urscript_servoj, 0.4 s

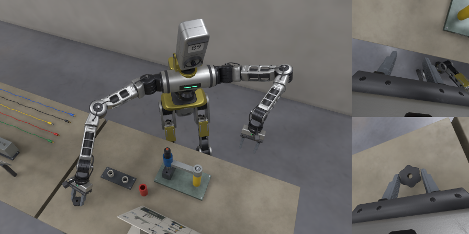R joints 94 68 -122 56 -95 37 38, 526 -659 55, 44 -37 -82, -64 -77 0, 49. L joints 124 61 -123 115 -83 62 17, 453 237 173, 29 -19 -94, -54 -84 0, 62. Torso joints 376. Base. Camera 1097 -229 1367, -61 9 -79, 17 99 -2
servoj([1.6407, 1.1804, -2.1289, 0.9740, -1.6504, 0.6487, 0.6630]) # right
rq_move(141) # right
servoj([2.1596, 1.0671, -2.1469, 2.0047, -1.4447, 1.0806, 0.3036]) # left
rq_move(112) # left
set_torso([0.376])
set_base([0.000, 0.000, 0.0000])

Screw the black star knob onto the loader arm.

servoj([1.8472, 1.2246, -2.1161, 1.3215, -1.9222, 0.9039, 0.9673]) # right
rq_move(164) # right
set_base([0.000, 0.000, 0.0001])
